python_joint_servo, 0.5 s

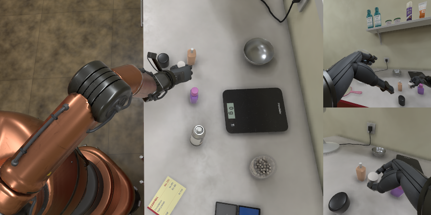R joints -6 72 -14 88 15 -35 40, 653 -123 107, 47 46 -75, 70 -71 1, 14, tips 13 19 104, 13 55 105, 6 37 54, -8 35 48. L joints 22 35 -3 101 88 57 -98, 559 190 377, 16 -82 -56, -90 12 -43, 81, tips 13 10 103, 18 -89 104, 3 -89 105, -11 -90 102. Torso joints 347. Camera 295 -429 1016, 20 26 -94, 69 -72 -5
right.servo_j([-0.101, 1.261, -0.245, 1.545, 0.269, -0.607, 0.699])
right.gripper.move(0.014)
right.move_thumb(0.013, 0.019, 0.104)
right.move_index(0.013, 0.055, 0.105)
right.move_middle(0.006, 0.037, 0.054)
right.move_ring(-0.008, 0.035, 0.048)
left.servo_j([0.382, 0.605, -0.045, 1.760, 1.541, 1.002, -1.707])
left.gripper.move(0.081)
left.move_thumb(0.013, 0.010, 0.103)
left.move_index(0.018, -0.089, 0.104)
left.move_middle(0.003, -0.089, 0.105)
left.move_ring(-0.011, -0.090, 0.102)
torso.move(0.347)

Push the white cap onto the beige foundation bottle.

right.servo_j([-0.111, 1.275, -0.282, 1.338, 0.339, -0.419, 0.648])
right.gripper.move(0.000)
right.move_thumb(0.014, 0.032, 0.101)
right.move_index(0.015, 0.042, 0.101)
right.move_middle(0.006, 0.038, 0.053)
right.move_ring(-0.008, 0.036, 0.047)
